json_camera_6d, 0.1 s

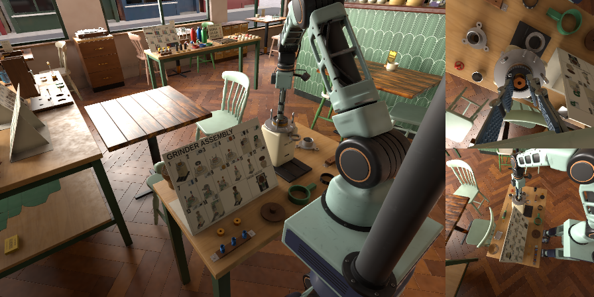R 247 -153 1060, 3 82 57, -24 56 -79, 32. Base. Camera 734, -3 -82 -57
{"arm": {"position": [0.247, -0.153, 1.060], "rotation": [0.970, 0.110, -0.217, -0.241, 0.560, -0.793], "gripper": 0.032}, "base": [0.000, 0.000, 0.000]}

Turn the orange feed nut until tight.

{"arm": {"position": [0.247, -0.153, 1.059], "rotation": [0.974, -0.154, 0.167, 0.226, 0.549, -0.805], "gripper": 0.032}, "base": [0.000, 0.000, 0.000]}
